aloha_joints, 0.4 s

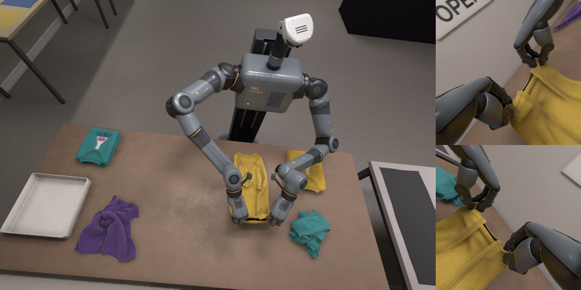R joints 91 58 -111 104 34 -31 82, 655 -83 126, 16 0 -99, 90 41 15, 0, tips 18 44 121, 25 58 124, 6 59 125, -13 52 121. L joints 37 34 -42 103 25 -66 34, 645 67 126, 15 -2 -99, -91 38 -15, 0, tips 18 -43 121, 25 -59 125, 6 -58 124, -13 -52 121. Torso joints 651. Base. Camera 846 -233 1085, -50 2 -87, -8 99 7
[0.648, 0.600, -0.728, 1.794, 0.444, -1.144, 0.586, 0.00, 0.018, -0.043, 0.121, 0.025, -0.059, 0.125, 0.006, -0.058, 0.124, -0.013, -0.052, 0.121, 1.583, 1.010, -1.942, 1.809, 0.588, -0.535, 1.423, 0.00, 0.018, 0.044, 0.121, 0.025, 0.058, 0.124, 0.006, 0.059, 0.125, -0.013, 0.052, 0.121, 0.651, 0.000, 0.000, 0.000]

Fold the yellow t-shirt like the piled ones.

[0.564, 0.669, -0.700, 2.049, 0.364, -1.235, 0.638, 0.00, 0.021, -0.063, 0.112, 0.024, -0.042, 0.118, 0.006, -0.051, 0.121, -0.013, -0.052, 0.121, 1.609, 1.173, -1.925, 2.068, 0.424, -0.659, 1.517, 0.00, 0.020, 0.063, 0.112, 0.024, 0.043, 0.118, 0.006, 0.049, 0.121, -0.013, 0.052, 0.121, 0.650, 0.000, 0.000, 0.000]
